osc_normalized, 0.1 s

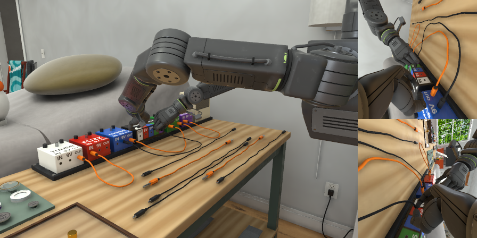R 682 19 823, 65 0 -76, 0 100 0, 0, tips 14 31 90, 16 46 92, 6 37 56, -8 35 50, -18 34 46. L 696 138 857, 63 0 -77, -1 100 0, 7, tips 15 -25 90, 15 -54 91, 6 -37 62, -8 -34 55, -18 -33 50. Base. Camera -16 791 1135, 59 -77 -25, -79 -61 -1

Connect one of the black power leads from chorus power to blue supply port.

[0.004, -0.002, -0.018, 0.000, 0.000, 0.000, 0.99, 0.000, 0.000, 0.000, 0.000, 0.000, 0.000, 0.000, 0.000, 0.000, 0.000, 0.000, 0.000, 0.000, 0.000, 0.000, 0.007, -0.012, 0.000, -0.005, -0.005, -0.002, 0.81, 0.000, 0.000, 0.000, 0.000, 0.000, 0.000, 0.000, 0.000, 0.000, 0.000, 0.000, 0.000, 0.000, 0.000, 0.000, 0.000, 0.000, 0.000]
